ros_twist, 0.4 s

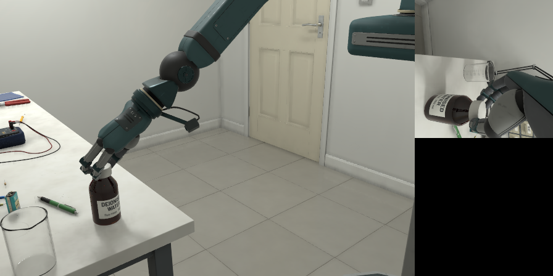R 263 761 118, 54 26 -80, -40 91 3, 29, tips 15 26 124, 24 70 125, 5 70 125. Camera -405 991 417, 76 -55 -34, -60 -80 -4

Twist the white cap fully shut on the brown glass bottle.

twist: {linear: {x: 0.002, y: 0.001, z: -0.026}, angular: {x: -0.03, y: 0.12, z: -0.11}}
gripper: {position: 0.015}
thumb: {thumb_x: 0.000, thumb_y: 0.000, thumb_z: 0.000}
index: {index_x: 0.000, index_y: 0.000, index_z: 0.000}
middle: {middle_x: 0.000, middle_y: 0.000, middle_z: 0.000}
